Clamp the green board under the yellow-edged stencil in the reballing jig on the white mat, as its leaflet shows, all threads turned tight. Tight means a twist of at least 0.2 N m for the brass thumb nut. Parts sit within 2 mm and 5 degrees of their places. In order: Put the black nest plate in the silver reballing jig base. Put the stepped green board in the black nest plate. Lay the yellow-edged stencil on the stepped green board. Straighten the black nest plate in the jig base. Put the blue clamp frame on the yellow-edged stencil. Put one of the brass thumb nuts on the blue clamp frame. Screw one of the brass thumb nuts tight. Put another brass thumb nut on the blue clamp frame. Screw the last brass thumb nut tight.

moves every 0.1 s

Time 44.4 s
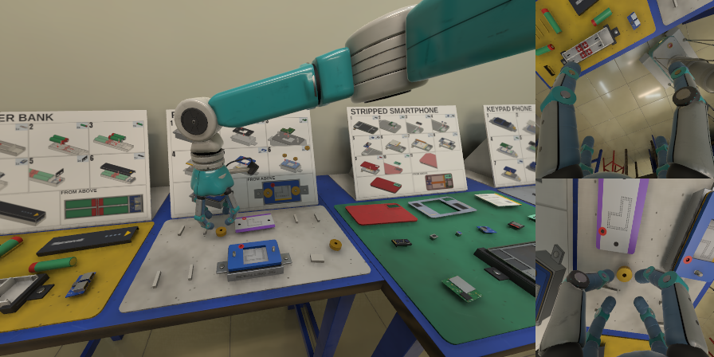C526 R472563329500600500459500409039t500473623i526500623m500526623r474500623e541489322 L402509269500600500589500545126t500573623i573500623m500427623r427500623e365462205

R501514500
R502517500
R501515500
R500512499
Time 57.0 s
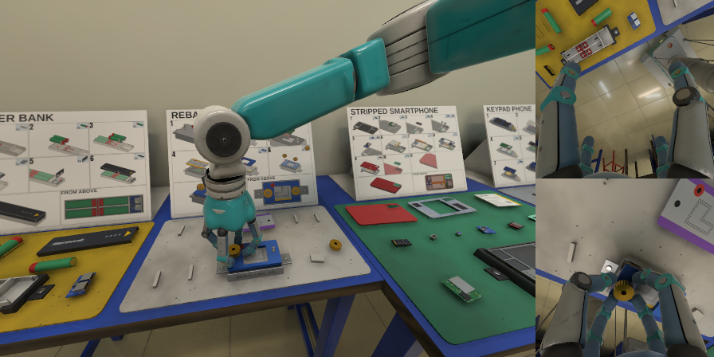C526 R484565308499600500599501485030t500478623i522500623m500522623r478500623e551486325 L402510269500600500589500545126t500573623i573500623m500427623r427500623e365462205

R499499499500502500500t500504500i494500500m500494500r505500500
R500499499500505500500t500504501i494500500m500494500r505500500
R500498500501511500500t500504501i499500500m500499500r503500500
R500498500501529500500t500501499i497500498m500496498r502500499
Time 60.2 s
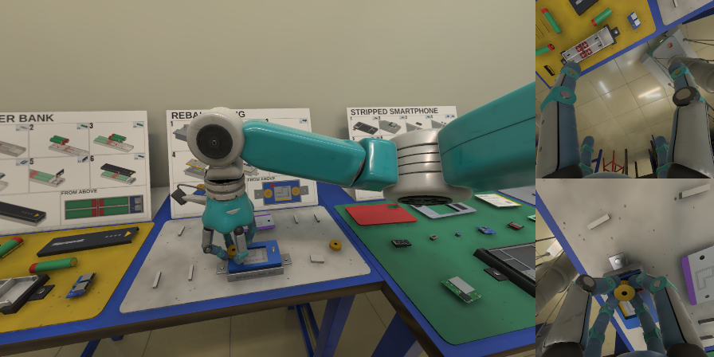C526 R484565308499600499585501553019t500484622i515500623m500516623r483500623e556524307 L402510269500600500589500545126t500573623i573500623m500427623r427500623e365462205

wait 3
R499496499
R499496498
hold
hold
R499496498500499500500t500506497i489500495m500489495r510500495
R499496498500497500500t500499500i499500500m500499500r501500500
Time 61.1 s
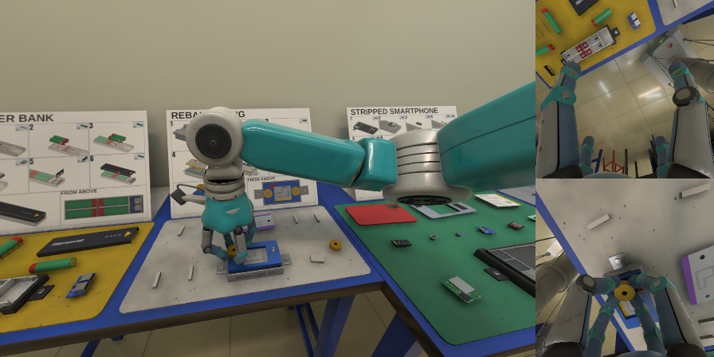C526 R483565308500600499585500553019t500484622i516500623m500516624r483500623e555524307 L402510269500600500589500545126t500573623i573500623m500427623r427500623e365462205

R500496499500491501500t500498500i501500500m500501500r499500500
R500496499500482501500t500497500i502500500m500502500r498500500
R500498499500466500500t500496500i503500499m500503499r497500499
R500499499500453500500t500498500m500502499e501483514
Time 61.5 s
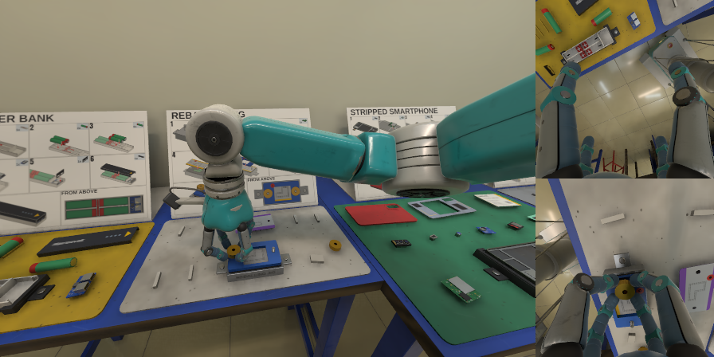C526 R483565308499600500571501570025t500481622i518500624m500520624r481500623e556521309 L402510269500600500589500545126t500573623i573500623m500427623r427500623e365462205

R501499499500447500500
R501499499499446499500
R501499499499446499500i503500500m500502500r499500500
R500499500499445500500t500499501
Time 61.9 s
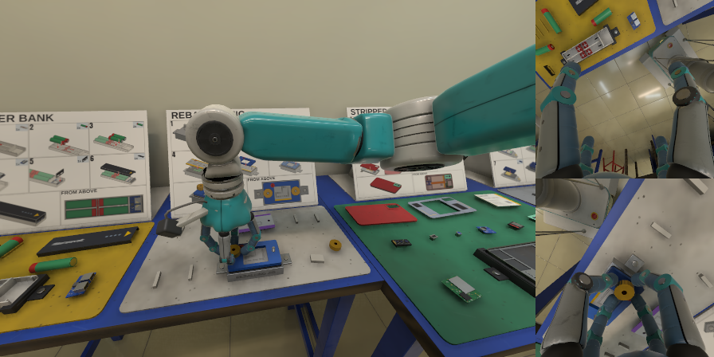C526 R483565308500600499489501599028t500480622i520500623m500521623r479500623e556513315 L401510269500600500589500545126t500573623i573500623m500427623r427500623e365462205

R500499500500445500500m500501500
R501499500500445500500
R501498499499445500500t500499500e498483509
R500498499499446500500
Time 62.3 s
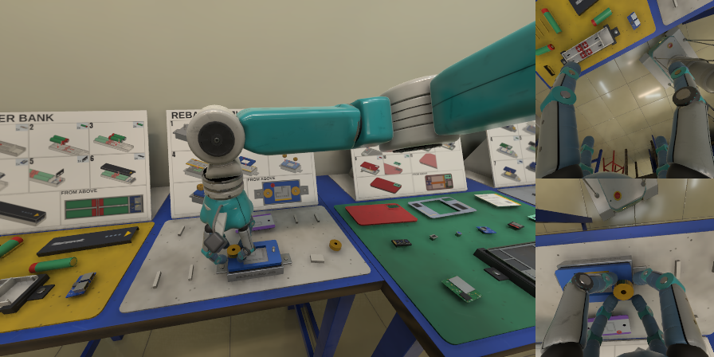C526 R483565308500600499419501558030t500478623i522500623m500522623r478500623e555506319 L402510269500600500589500545126t500573623i573500623m500427623r427500623e365462205

R500499500500446500500
R500499499500445500500
R500498499499445500500
R501498499499445500500
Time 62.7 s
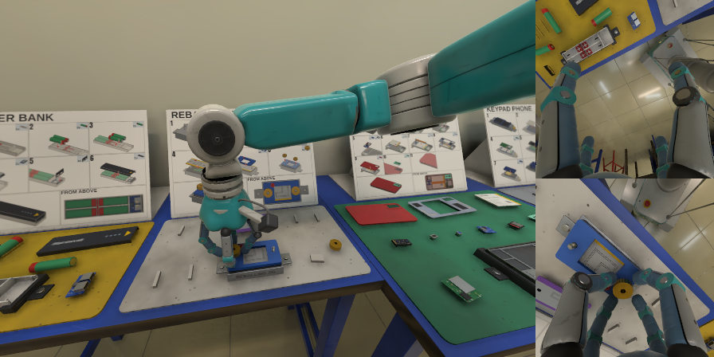C526 R483564308500600500402500479031t500478623i522500623m500522623r478500623e554501321 L402509269500600500589500545126t500573623i573500623m500427623r427500623e365462205

R501499500500446500500
R500499500500446500500
R500499499500445500500e496486504
R500498499500445500500
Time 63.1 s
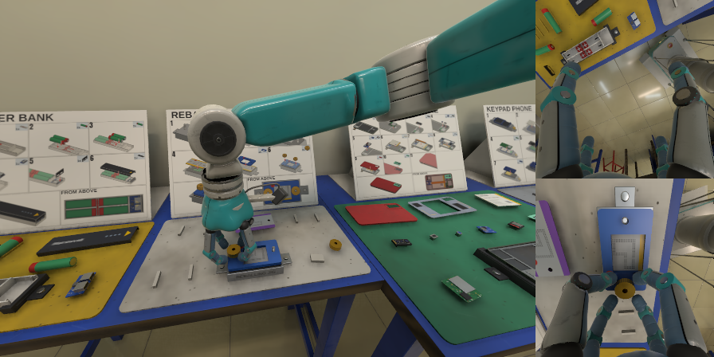C526 R483565308500600500449500414031t500478623i522500623m500522623r478500623e553495323 L401509269500600500589500545126t500573623i573500623m500427623r427500623e365462205

R500498499500445500500
R501499499499446500500
R501498500499446500500
R500498500500445500500
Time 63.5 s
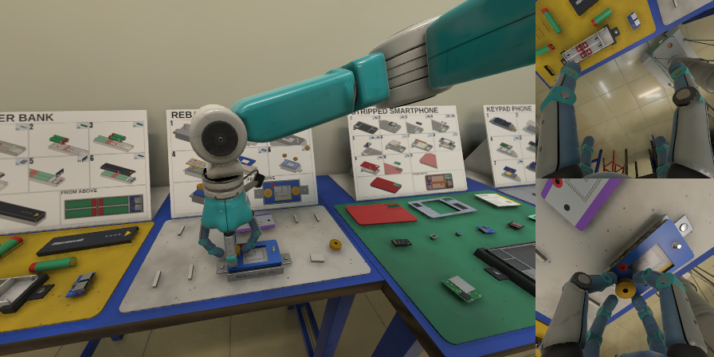C526 R483564308500600500530500405031t500478623i522500623m500522623r478500623e552491324 L402510269500600500589500545126t500573623i573500623m500427623r427500623e365462205

R500499499500445500500
R500499499500445500500
R501499500500445500500
R501498500500449500500e496490501
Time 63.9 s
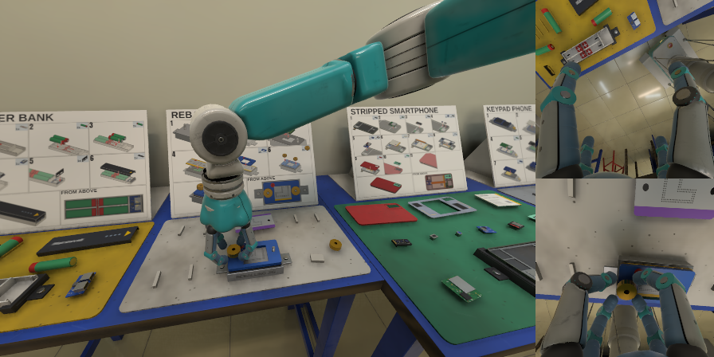C526 R483565308499600500591501458031t500478623i522500623m500522623r478500623e550487325 L402510269500600500589500545126t500573623i573500623m500427623r427500623e365462205

R500498499500469500500
R500498499500489500500
hold
hold
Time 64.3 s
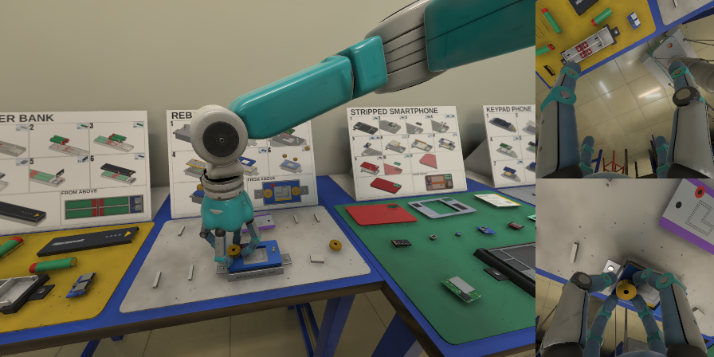C526 R483565308499600500599501485031t500478623i522500623m500522623r478500623e549485325 L402510269500600500589500545126t500573623i573500623m500427623r427500623e365462205

hold
hold
R500500500
hold
hold
R501499499
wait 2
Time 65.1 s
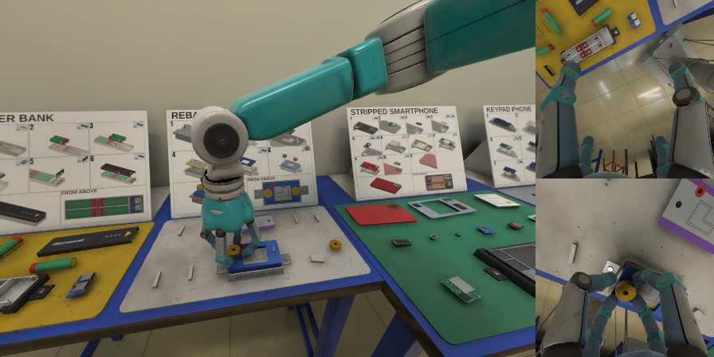C526 R483565308500600500599500485031t500478623i522500623m500522623r478500623e550486325 L402510269500600500589500545126t500573623i573500623m500427623r427500623e365462205

R501499499500501500500t500505500i495500500m500494500r504500500
R501499499500502500500
R501498499500505500500t500505500m500494500r504500500
R501498499500511500500t500505500i495500500m500499499r504500500
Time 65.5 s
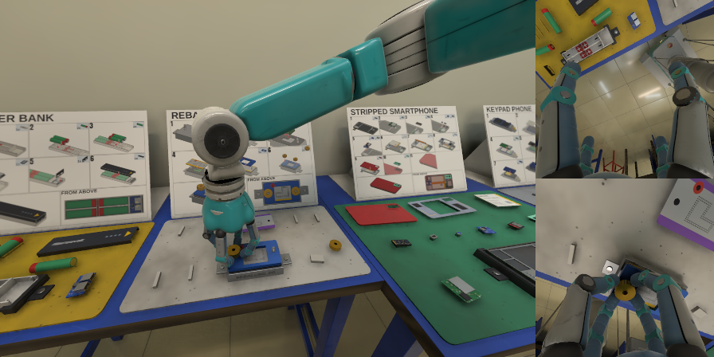C526 R483565308500600500598500482023t500482623i519500623m500519624r481500623e550486325 L402510269500600500589500545126t500573623i573500623m500427623r427500623e365462205

R501499499500529500500t500500499i499500500m500499499r504500500
R501499499501546500500t500500499r502500500
R501499500501554500500t500507497i492500496m500490496r506500497
R500499500500555500500t500512495i486500493m500485493r512500493
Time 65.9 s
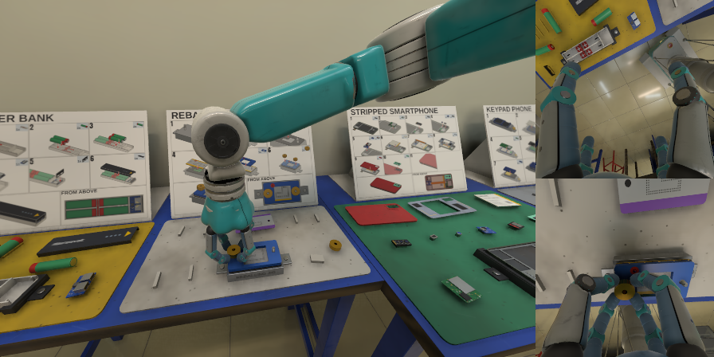C526 R484565308500600500577500436023t500482623i519500624m500518623r483500624e551489324 L402510269500600500589500545126t500573623i573500623m500427623r427500623e365462205

R500499500500555500500t500512495i485500493m500485493r514500493
R501498499501555500500
R501498499501556500500i487500494r513500494e502506499
R501498499501556500500
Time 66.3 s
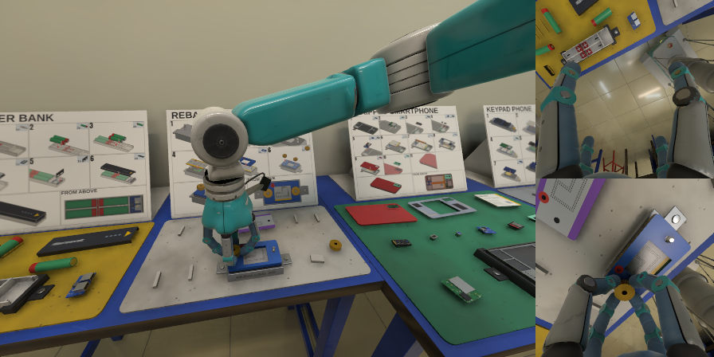C526 R484565308500600500493500400019t500483623i516500623m500516623r483500623e552493323 L402510269500600500589500545126t500573623i573500623m500427623r427500623e365462205

R501498499501555500500
R501499499500555500500
R501499499500556500500t500512494i485500493m500484492r515500492
R501498499501555500500t500511495i487500494m500486493r513500493
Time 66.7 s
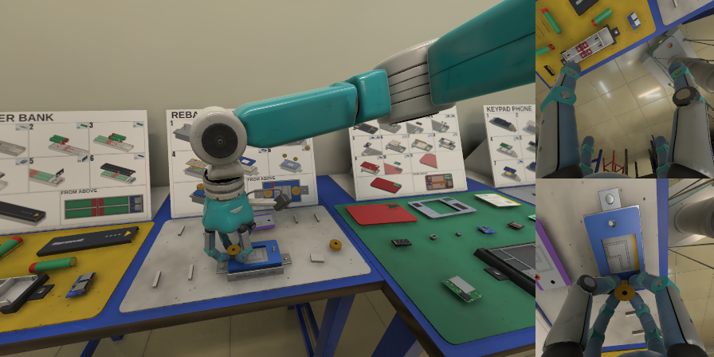C526 R484565308500600500421500439019t500484623i516500623m500516623r483500623e554498322 L402510269500600500589500545126t500573623i573500623m500427623r427500623e365462205

R501498499501555500500t500512494i486500493m500484492r515500492
R501499499500556500500t500513494i484500492m500482491r517500491
R501499499500556500500t500514493i482500490m500480489r519500490
R501498499501555500500
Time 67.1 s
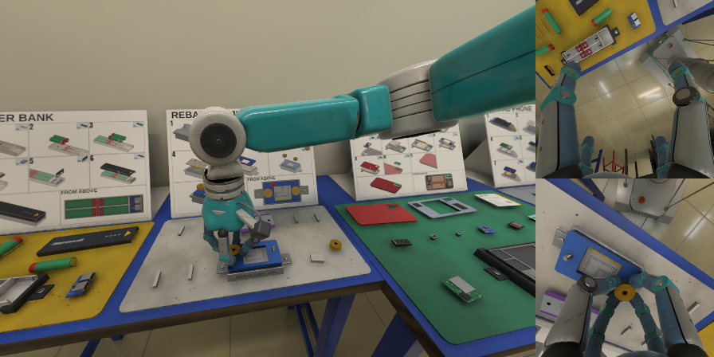C526 R484565308501600499402501519019t500484623i516500623m500516623r484500622e555504320 L402510269500600500589500545126t500573623i573500623m500427623r427500623e365462205

R501498499501555500500
R501498499501555500500
R501498499501555500500
R501498499500555501500e503513493
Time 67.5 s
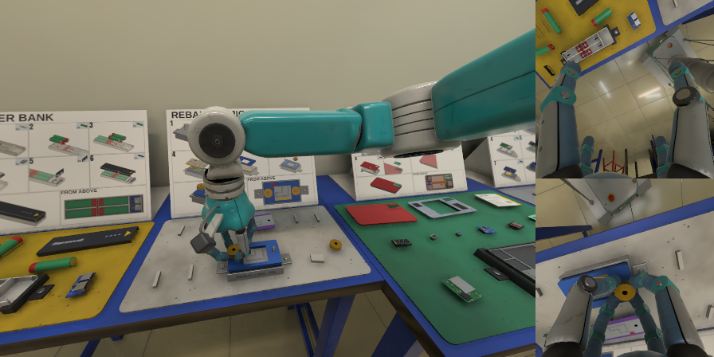C526 R484565308500600499448501585019t500484623i516500623m500516623r484500622e556510316 L402510269500600500589500545126t500573623i573500623m500427623r427500623e365462205

R501498499500556501500
R501498499501556500500
R501498499501555500500
R500498499501555500500
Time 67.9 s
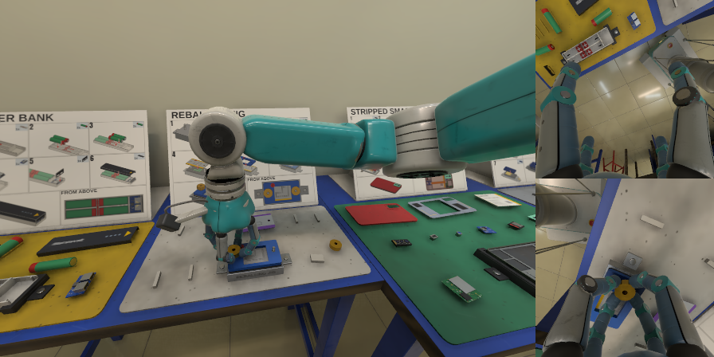C526 R484565308499600499529501596019t500484623i517500623m500516623r484500622e557517312 L401510269500600500589500545126t500573623i573500623m500427623r427500623e365462205

R500498499500555500500
R501498499500552500500t500510495i487499494m500486493r512499494e499515488
R501498499501533500500
Rt500511495i486499493m500485493r513499493
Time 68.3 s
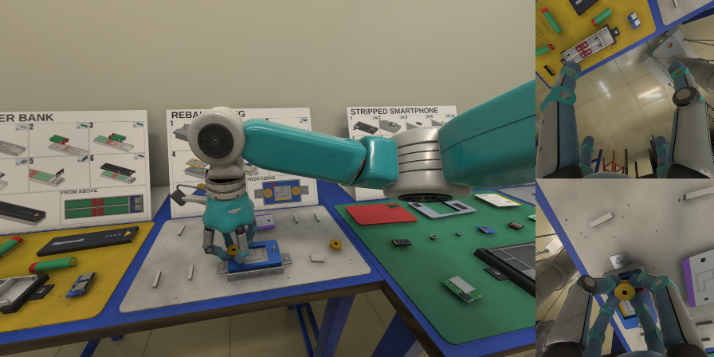C526 R484565308499600499584501554019t500483623i517500623m500516623r484500623e556523307 L402510269500600500589500545126t500573623i573500623m500427623r427500623e365462205

Ri487499493m500486493
Ri486499493m500485493
Rt500509496i488500495m500488495r511500495
R500498499500499500500t500503499i496500499m500496499r504500499
R500498499500497500500t500499500i501500500m500501500r499500500
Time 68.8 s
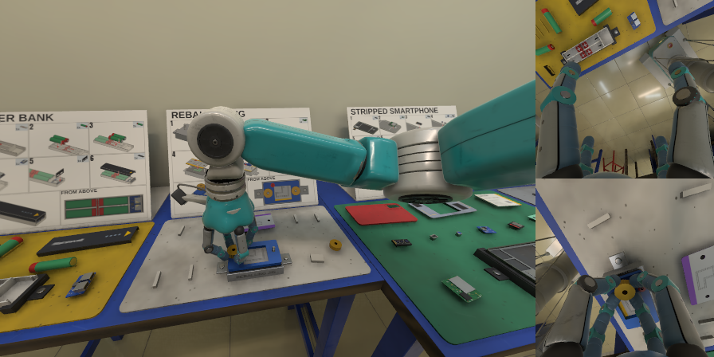C526 R484565308499600500584501554020t500483623i517500623m500516623r484500623e556523307 L402510269500600500589500545126t500573623i573500623m500427623r427500623e365462205

R501498499500491500500t500498500i502500500m500502500r498500500
R501499499500482500500t500497499i503500499m500503499r497500499
R500499499500467500500t500496499i503500499m500504499r496500499
R500499499499453500500t500497500i503500500m500503500r497500500
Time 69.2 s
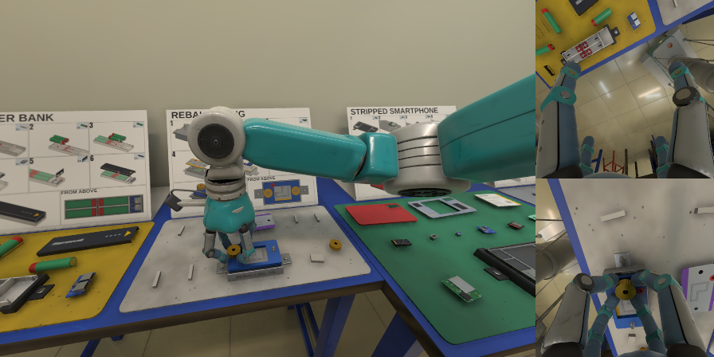C526 R484565308499600500571501570025t500480623i520500623m500519623r481500623e556521310 L402510269500600500589500545126t500573623i573500623m500427623r427500623e365462205

R500498500499447500500
R501499500500446500500e500481513
R501499499500445500500m500501500r499500500
R500498499499445500500
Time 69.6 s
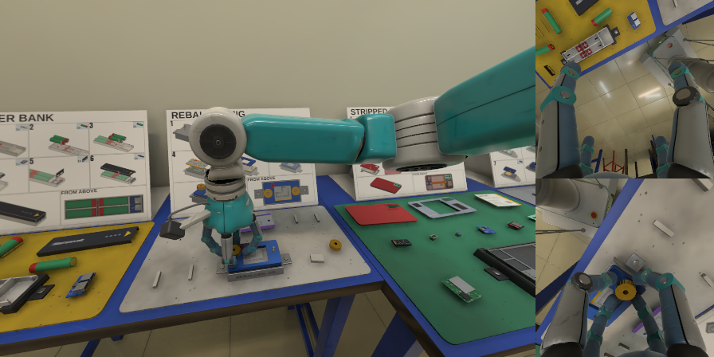C526 R484565308500600500499500600030t500478623i522500623m500521623r479500623e556513315 L402510269500600500589500545126t500573623i573500623m500427623r427500623e365462205

R500498500499445500500
R500499500500445500500
R501499499500446500500
R501498499499446500500
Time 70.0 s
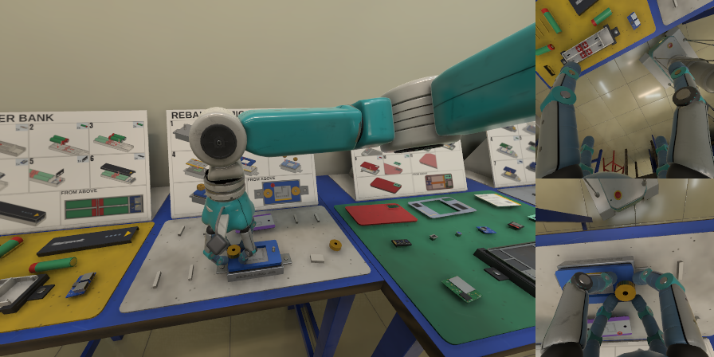C526 R484565308500600500419500558031t500478623i522500623m500522623r478500623e556507318 L402510269500600500589500545126t500573623i573500623m500427623r427500623e365462205

R500498499499445500500e496484507
R500499500500445500500
R501499500500446500500
R501498499500445500500
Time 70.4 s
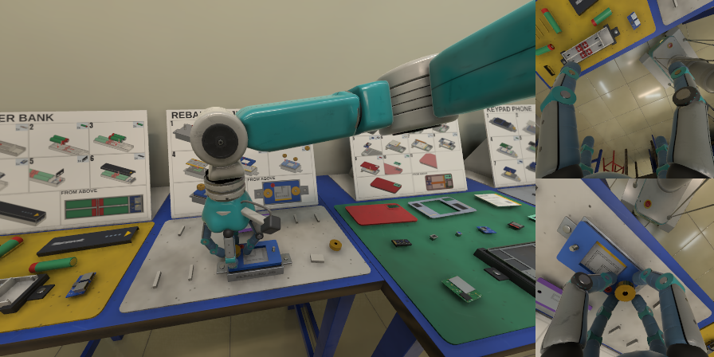C526 R484565308500600500401500489031t500478623i522500623m500522623r478500623e555501321 L402510269500600500589500545126t500573623i573500623m500427623r427500623e365462205

R500498499500445500500
R500499499499446500500
R500499500499446500500
R500498500500445500500
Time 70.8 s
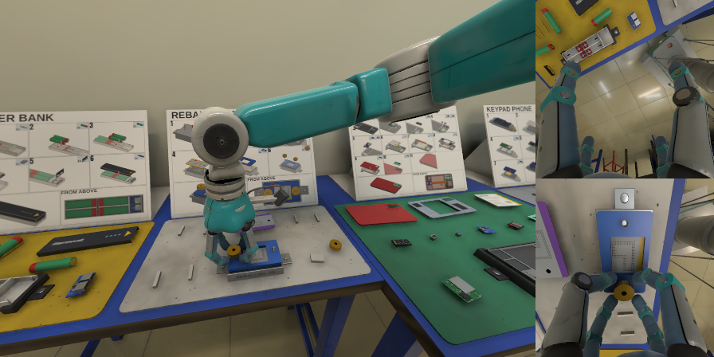C526 R484565308500600500450500413031t500478623i522500623m500522623r478500623e553496323 L402510269500600500589500545126t500573623i573500623m500427623r427500623e365462205

R501498499500445500500e497485504
R501498499500445500500
R501499500500445500500
R500499500500445500500
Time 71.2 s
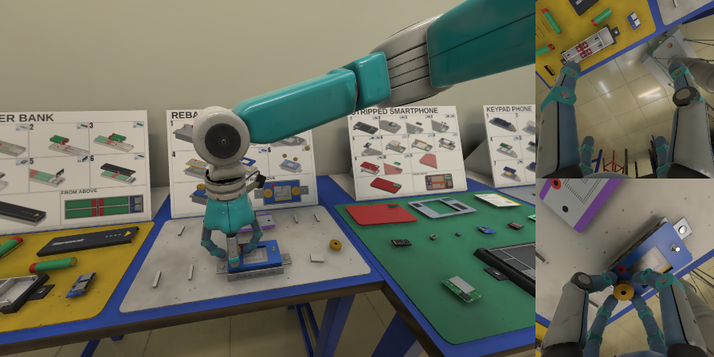C526 R484565308500600500521500402031t500478623i522500623m500522623r478500623e552490324 L402510269500600500589500545126t500573623i573500623m500427623r427500623e365462205

R500498499500445500500
R500499499500446500500
R500499499499445500500
R501498499499449500500
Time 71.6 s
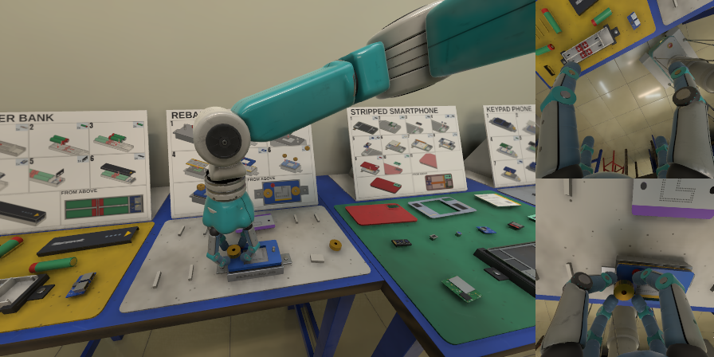C526 R484565308499600500591500459031t500478623i522500623m500522623r478500623e551487325 L402510269500600500589500545126t500573623i573500623m500427623r427500623e365462205

R501498499500468500500
hold
hold
R500499500
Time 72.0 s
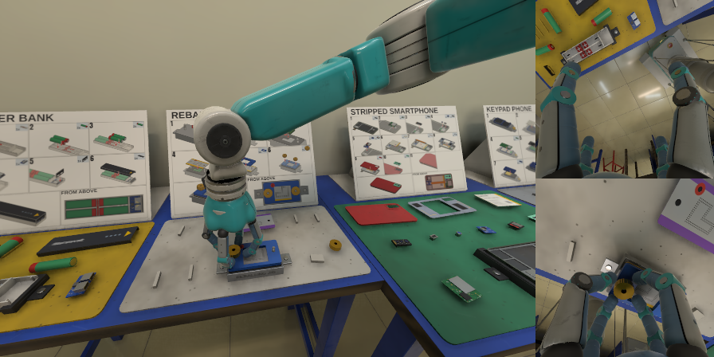C526 R484565308499600500599501486031t500478623i522500623m500522623r478500623e550486325 L402510269500600500589500545126t500573623i573500623m500427623r427500623e365462205

Rt500505500i496500500m500496500r503500501
R499499499500501500500t500506500i495500500r504500501
R498498499500502500500t500506500i495500500m500495500r504500500
R499498500500505500500t500501500i495500500m500495500r506500500
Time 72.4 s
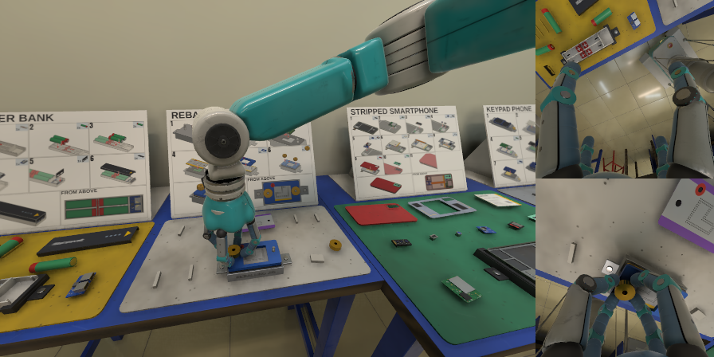C526 R483565308499600500599500484023t500482624i519500623m500519623r481500623e550486325 L401510269500600500589500545126t500573623i573500623m500427623r427500623e365462205

R500499500500511500500i499500500m500499500r506500500
R501499499500529500500t500504498i496500498m500496498r504500498
R500499499501546500500t500510496i489500495m500489495r511500494
R500499500501554500500t500512495i485500492m500485493r514500492e502506499
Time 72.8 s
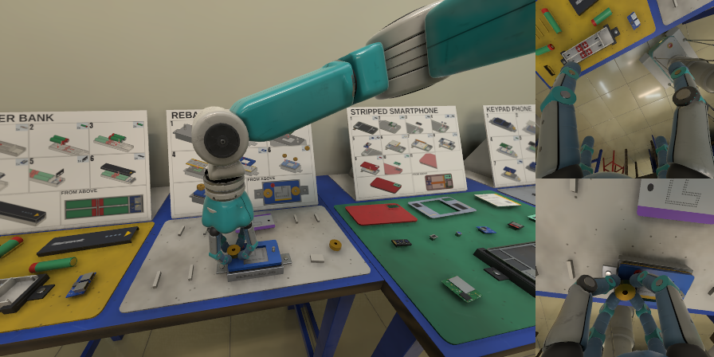C526 R483565308500600500584500445020t500484623i517500623m500518623r484500623e550488324 L402510269500600500589500545126t500573623i573500623m500427623r427500623e365462205

R500499500501555500500
R500498499501555500500i485500493m500486493
R500498499500555501500t500510495m500485493
R500498499500556501500i485500493r514500493
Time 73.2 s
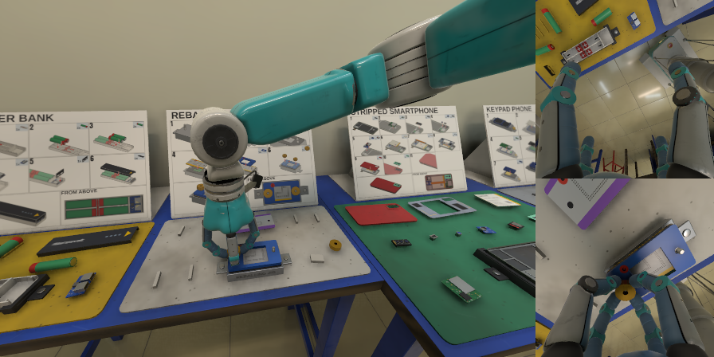C526 R483565308500600500515500401019t500484623i517500623m500517623r484500623e552492324 L402510269500600500589500545126t500573623i573500623m500427623r427500623e365462205

R500498499501556500500t500512494i483500491m500484492r515500492
R500498499501555500500
R500498499500556500500
R500498499500556500500t500514493i481500490m500482491r517500491e502509497
